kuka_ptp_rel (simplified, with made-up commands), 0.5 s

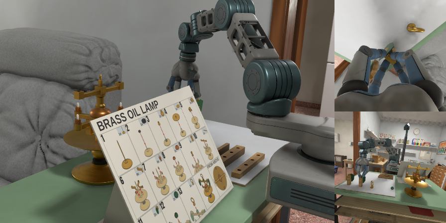R joints -4 39 46 67 -6 63 -30, 654 -264 114, 9 0 -100, 100 1 9, 33, tips 0 -26 157, 14 0 158, 0 26 158, -15 0 158. Torso joints 583. Base. Camera -136 1074 498, 52 -81 -26, -84 -55 4

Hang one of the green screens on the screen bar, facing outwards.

PTP_REL {A1 3.00, A2 -6.17, A3 2.70, A4 -7.07, A5 6.11, A6 8.20, A7 -2.42}
GRIP(17.7)
